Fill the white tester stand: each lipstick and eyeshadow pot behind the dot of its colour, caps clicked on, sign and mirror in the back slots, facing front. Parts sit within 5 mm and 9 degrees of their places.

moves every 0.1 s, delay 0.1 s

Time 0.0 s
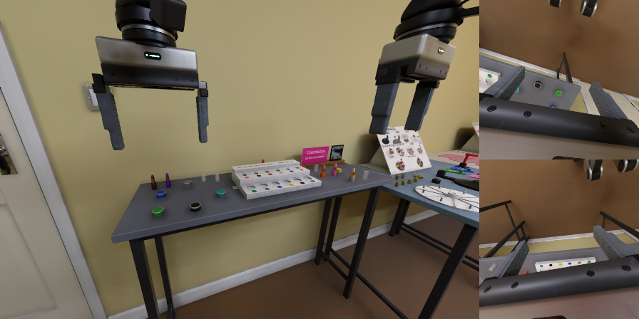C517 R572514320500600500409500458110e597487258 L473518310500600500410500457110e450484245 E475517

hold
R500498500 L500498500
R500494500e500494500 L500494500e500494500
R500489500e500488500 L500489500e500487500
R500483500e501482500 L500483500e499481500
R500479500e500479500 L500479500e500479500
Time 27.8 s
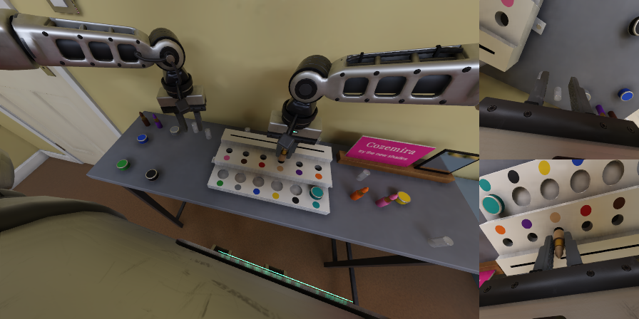C555 R533595314501600500403501523018e592520278 L463591338500600500401500489034e402521302 E518555

L452500525500495500500
L451499526500495501500e488500487
L452499526501495501500
L452500526501495500500
R500500501 L451501525500495500500
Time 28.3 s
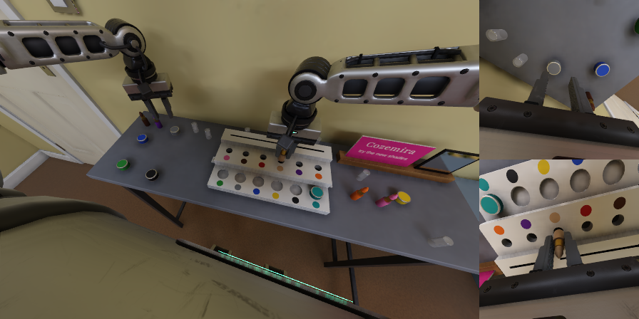C555 R533595314500600500403500523018e592520278 L437591351500600500402500480034e394523295 E518555

L453502524500495501500
L456504523500496501500
L465506519500497501500
L478508512501498500500
L490507506501498500500
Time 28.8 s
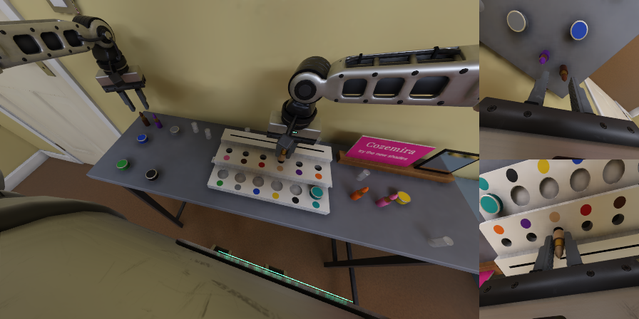C555 R533595314501600500403500523018e592520278 L413593363500600499404500473034e394525295 E518555

hold
L500501501
hold
hold
R501503499 L501511498
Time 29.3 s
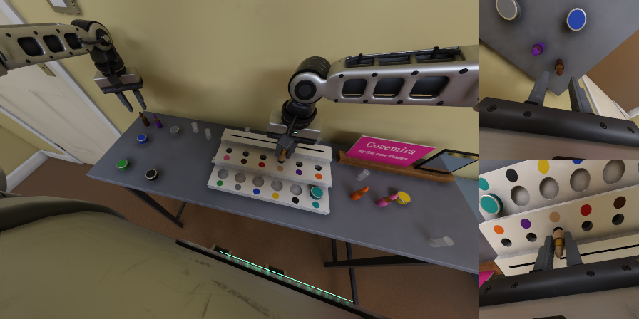C555 R533595314501600500403500523018e592520278 L410594365500600500404500471034e395526296 E518555

R501506499 L501523497500501500500
R501509499 L500529497
R500510500 L501527499e506505505
R500511500 L500520500
R500510500 L500511501
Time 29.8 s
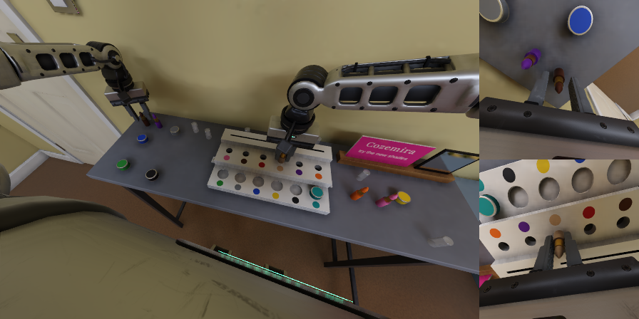C555 R534599314500600500403500523018e592522278 L411606364500600500404500472034e396528297 E518555

R500506500 L500505500
hold
hold
R500501500500501500517 L500500500500500500480
hold
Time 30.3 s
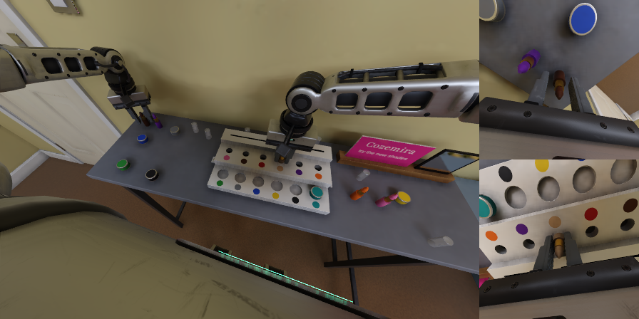C555 R534601314501600500403500523018e592524278 L411608364500600500404500472033e396529298 E518555

hold
hold
hold
L500500500500500500495
R500498500 L500498500
